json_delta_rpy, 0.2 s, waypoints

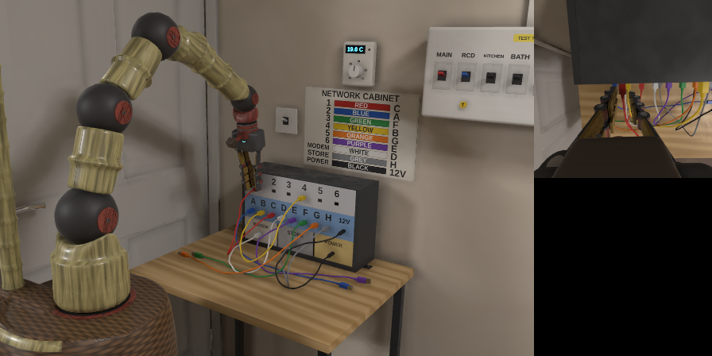R 703 7 223, 19 0 -98, -6 -100 -1, 23. Camera -710 -880 678, 83 49 -25, 51 -86 1

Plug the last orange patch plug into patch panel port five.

{"arm": {"position": {"x": -32.5, "y": 15.5, "z": 30.0}, "rotation": {"roll": -0.1, "pitch": 0.0, "yaw": 9.4}}}
